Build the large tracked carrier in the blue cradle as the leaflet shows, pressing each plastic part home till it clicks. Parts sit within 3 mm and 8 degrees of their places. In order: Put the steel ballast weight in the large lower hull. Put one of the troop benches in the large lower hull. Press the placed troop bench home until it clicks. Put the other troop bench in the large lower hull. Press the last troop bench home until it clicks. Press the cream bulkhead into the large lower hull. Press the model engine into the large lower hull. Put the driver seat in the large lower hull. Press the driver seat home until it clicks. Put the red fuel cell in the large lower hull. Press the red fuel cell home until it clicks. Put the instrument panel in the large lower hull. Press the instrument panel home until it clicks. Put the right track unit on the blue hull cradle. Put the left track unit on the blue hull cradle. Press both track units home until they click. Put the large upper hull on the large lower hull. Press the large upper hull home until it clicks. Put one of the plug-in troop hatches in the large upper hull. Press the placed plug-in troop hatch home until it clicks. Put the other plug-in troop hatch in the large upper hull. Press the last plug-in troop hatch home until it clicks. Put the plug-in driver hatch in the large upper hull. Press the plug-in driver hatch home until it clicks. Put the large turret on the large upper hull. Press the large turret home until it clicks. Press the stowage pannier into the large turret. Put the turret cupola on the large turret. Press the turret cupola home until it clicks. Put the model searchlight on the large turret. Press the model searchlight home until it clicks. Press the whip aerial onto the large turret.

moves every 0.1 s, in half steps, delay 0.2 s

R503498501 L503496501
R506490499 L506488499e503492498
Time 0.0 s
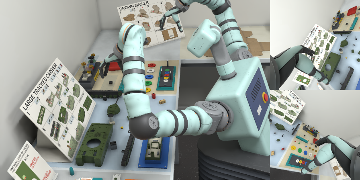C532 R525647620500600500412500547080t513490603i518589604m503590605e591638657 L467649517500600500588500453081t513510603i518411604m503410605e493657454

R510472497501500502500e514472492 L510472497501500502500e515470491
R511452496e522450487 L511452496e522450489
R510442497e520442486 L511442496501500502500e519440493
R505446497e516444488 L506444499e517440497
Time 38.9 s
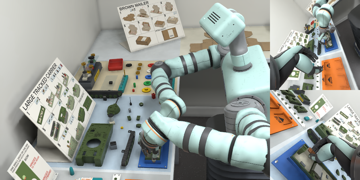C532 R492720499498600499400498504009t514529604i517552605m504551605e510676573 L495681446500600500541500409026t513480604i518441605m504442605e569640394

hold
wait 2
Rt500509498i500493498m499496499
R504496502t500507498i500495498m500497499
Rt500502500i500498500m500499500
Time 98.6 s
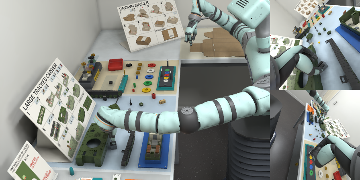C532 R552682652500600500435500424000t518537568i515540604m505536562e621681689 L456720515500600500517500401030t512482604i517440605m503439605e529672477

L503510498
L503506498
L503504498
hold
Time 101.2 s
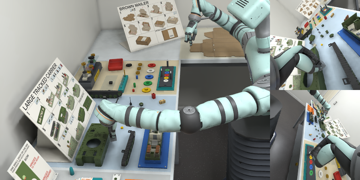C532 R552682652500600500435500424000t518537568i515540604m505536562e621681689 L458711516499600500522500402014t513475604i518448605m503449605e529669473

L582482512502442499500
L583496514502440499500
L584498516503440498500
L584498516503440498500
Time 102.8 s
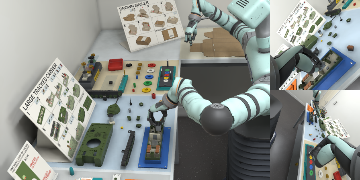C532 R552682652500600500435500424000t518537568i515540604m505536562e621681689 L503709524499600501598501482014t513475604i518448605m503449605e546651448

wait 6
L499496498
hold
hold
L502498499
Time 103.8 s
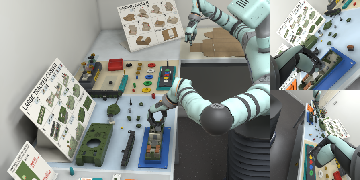C532 R552682652500600500435500424000t518537568i515540604m505536562e621681689 L503709524499600501598501482014t513475604i518448605m503449605e546652448

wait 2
L502506499
L502516499501500502500
L503526498
L503530498
L502526499
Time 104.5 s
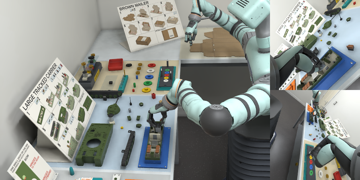C532 R552682652500600500435500424000t518537568i515540604m505536562e621681689 L502711524499600502598502482014t513475604i518448605m503449605e545653448

L502518499
L502508499
hold
hold
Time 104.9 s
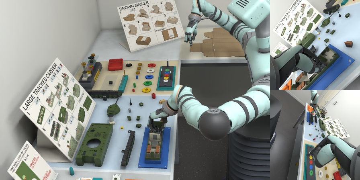C532 R552682652500600500435500424000t518537568i515540604m505536562e621681689 L503717524499600502598502482014t513475604i518448605m503449605e545656448

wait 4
L502500499
L502502499
L502504499
L502504499
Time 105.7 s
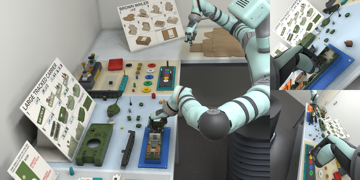C532 R552682652500600500435500424000t518537568i515540604m505536562e621681689 L502718524498600502598502482014t513475604i518448605m503449605e544657448

L502502499
L502500499
hold
hold
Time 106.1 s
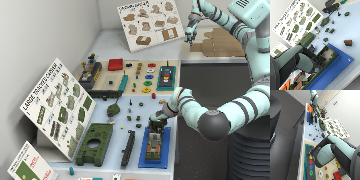C532 R552682652500600500435500424000t518537568i515540604m505536562e621681689 L502719524499600502598502482014t513475604i518448605m503449605e544657448

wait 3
Lt501480493i499513495m501507498
L502500499t503467484i499522490m501512495
L503504498t505462478i499526486m501514493
L503508498t505462478m501514493
L502512499
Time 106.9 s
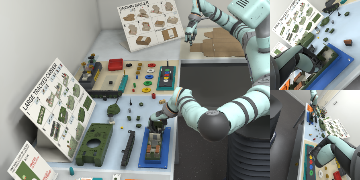C532 R552682652500600500435500424000t518537568i515540604m505536562e621681689 L502719524498600502598502482012t513474604i517449605m503449605e544658448

L502518499i499526486m500514494
L502520499
L502522499
L501522497
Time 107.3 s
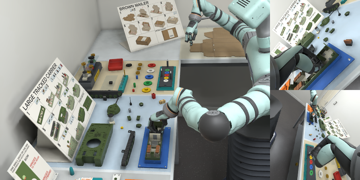C532 R552681652500600500435500424000t518537568i515540604m505536562e621681689 L502719524497600501598503482011t513473604i518449605m505449605e544658448

hold
hold
L502508496
L502496496
L501494497
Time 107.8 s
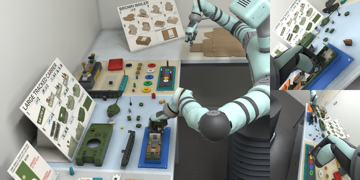C532 R552682652500600500435500424000t518537568i515540604m505536562e621681689 L502720524497600501598503482011t512474604i518450605m504450604e544658448

L502492496
L503492498
hold
Lt506462478i498525487m500514492
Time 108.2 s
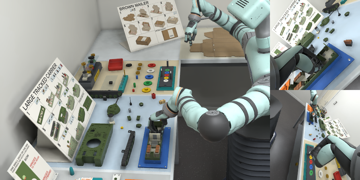C532 R552682652500600500435500424000t518537568i515540604m505536562e621681689 L502719524498600502598502482011t512474604i518450605m504450605e544658448

hold
hold
hold
hold
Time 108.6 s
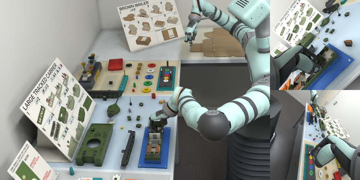C532 R552682652500600500435500424000t518537568i515540604m505536562e621681689 L502719524498600502598502482011t512474604i518450605m500450605e544658448

hold
L503500498
L503502498t504470486i498519491m504513494
Lt501489497i499507498m502504499
Lt499500500i499499500m500499500
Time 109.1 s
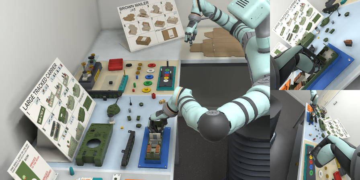C532 R552682652500600500435500424000t518537568i515540604m505536562e621681689 L502719524498600502598502482011t512474604i518450605m499450605e544658448

L502498499t499501499i498498500m499498500
Li499498500m499498500
Lt500501500i500498500m499498500
Lt500504500i500495500m499494500
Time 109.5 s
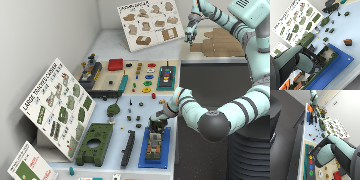C532 R552682652500600500435500424000t518537568i515540604m505536562e621681689 L503719524498600502598502482016t512477604i519448605m500449605e544658448

Li500495500m502495500
Lt500502500
Li499498500
Lt500499500m502499500
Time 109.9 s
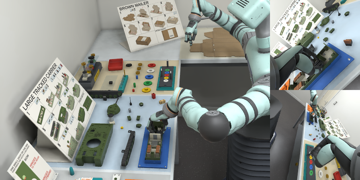C532 R552682652500600500435500424000t518537568i515540604m505536562e621681689 L502719524498600502598502482023t512480604i518444605m499444605e544658448

hold
Lm502500500
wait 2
L502492499
L502486499
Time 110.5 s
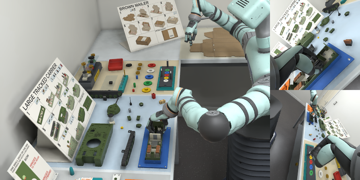C532 R552682652500600500435500424000t518537568i515540604m505536562e621681689 L502719524498600502598502482025t512480604i518442605m503442605e544658448

L502482499
L502482499
hold
hold
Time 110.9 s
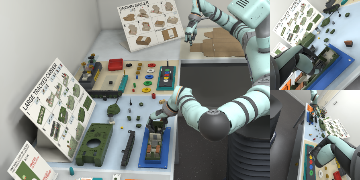C532 R552682652500600500435500424000t518537568i515540604m505536562e621681689 L502717524498600502598502482025t512479604i518442605m504442605e545657448

hold
hold
hold
L503488498
L503478498
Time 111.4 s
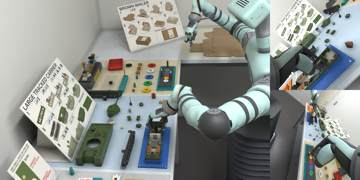C532 R552682652500600500435500424000t518537568i515540604m505536562e621681689 L502716524498600502598502482025t512479604i518442605m504442605e545656448

L502468499
L502464499
L502468499
L502478499
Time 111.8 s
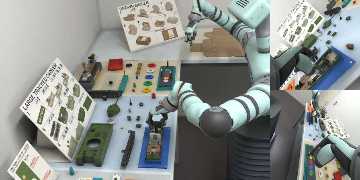C532 R552682652500600500435500424000t518537568i515540604m505536562e621681689 L503711524498600502598502482025t512479604i518442605m504442605e545654447

L502488499
hold
hold
hold
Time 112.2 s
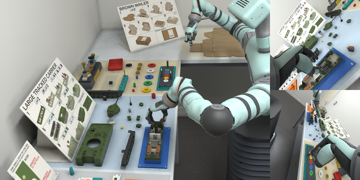C532 R552682652500600500435500424000t518537568i515540604m505536562e621681689 L503708524498600502598502482025t512479604i518442605m504442605e546652447

Lt500501501i500498501
Lt500507502i499491502m500506497
Lt500518502i497480501m501518482
Lt501526499i496474498m501519469
Lt501524497i498478497m500512466
Lm500504476
Li498495498m501502491
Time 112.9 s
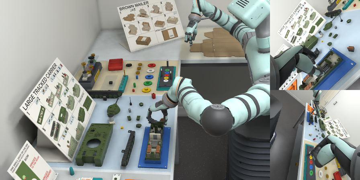C532 R552682652500600500435500424000t518537568i515540604m505536562e621681689 L503708524498600502598502482036t512491606i516428607m505455594e546652447

Lm501501495
Lt500501500
hold
Lt500493501i500502500m500500499
